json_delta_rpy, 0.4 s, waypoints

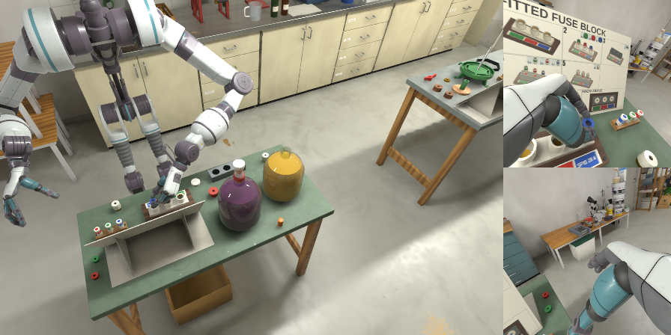R 481 -425 214, 53 37 -76, 58 -82 1, 119, tips 21 -14 152, 30 130 154, 6 130 155. L 541 -22 104, -14 -74 -66, -99 16 3, 9, tips 22 -38 153, 23 -79 155, 9 -56 79. Base. Camera 1442 -16 1185, -60 31 -74, 45 89 1

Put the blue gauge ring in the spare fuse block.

{"right": {"position": {"x": -0.6, "y": 0.0, "z": 0.2}, "rotation": {"roll": 0.1, "pitch": -0.1, "yaw": 0.1}, "thumb": {"thumb_x": -0.1, "thumb_y": 0.1, "thumb_z": 0.0}, "index": {"index_x": 0.0, "index_y": -0.1, "index_z": 0.0}, "middle": {"middle_x": -0.1, "middle_y": -0.1, "middle_z": 0.0}}, "left": {"position": {"x": 0.7, "y": -2.1, "z": -13.9}, "rotation": {"roll": -0.3, "pitch": 0.2, "yaw": -0.9}, "grip": 0.00, "thumb": {"thumb_x": 1.0, "thumb_y": -4.5, "thumb_z": -1.5}, "index": {"index_x": 1.0, "index_y": 5.5, "index_z": -1.5}, "middle": {"middle_x": -0.1, "middle_y": 0.0, "middle_z": -0.1}}, "base": {"forward": -0.1, "left": 0.1, "turn_left": 0.0}}
